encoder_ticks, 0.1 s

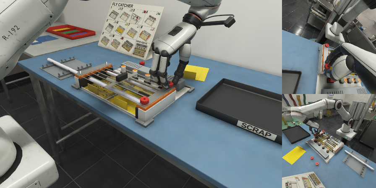R joints 17 46 57 -59 150 123, 591 -170 83, -1 0 -100, -93 37 1, 20, tips 22 45 176, 33 86 177, 9 87 177, -14 57 91, -30 55 82. Torso joints 416. Base. Camera 69 -472 380, 67 55 -50, 64 -77 1
2239,2577,2696,1378,3760,3451,20,22,45,176,33,86,177,9,87,177,-14,57,91,-30,55,82,416,0,0,2048

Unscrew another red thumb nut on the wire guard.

2233,2576,2698,1362,3761,3426,4,23,58,173,32,81,176,9,81,175,-14,57,87,-29,56,78,416,0,0,2048
